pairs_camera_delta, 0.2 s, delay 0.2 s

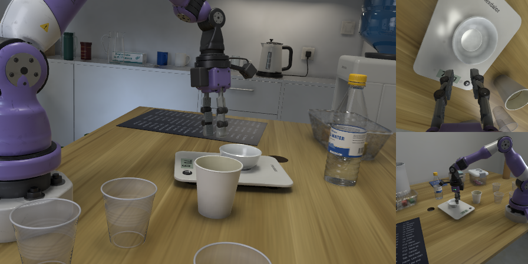R 32 -5 746, 4 99 11, 59 7 -80, 28. Camera 264, 7 -97 -24

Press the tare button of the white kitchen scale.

position x=-46 y=+29 z=-54 rotation rx=+7.3 ry=-0.6 rz=+5.9 grip=-26
